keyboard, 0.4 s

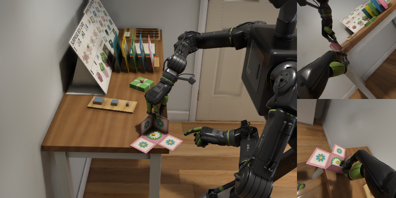R 47 760 1115, -3 100 -4, -75 -4 -66, 0, tips 14 39 124, 24 48 125, 6 53 125, -10 41 58, -21 40 52. L 212 871 1074, -49 85 19, 79 53 -31, 0, tips 33 -78 95, 29 -109 122, 5 -40 64, -10 -38 58, -22 -37 55. Base. Camera 1626, 1 52 85, 100 -2 0

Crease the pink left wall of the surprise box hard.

R> a11 w3 i1 q16 thumb 1 0 0 ring -1 1 -1 little 0 1 -1
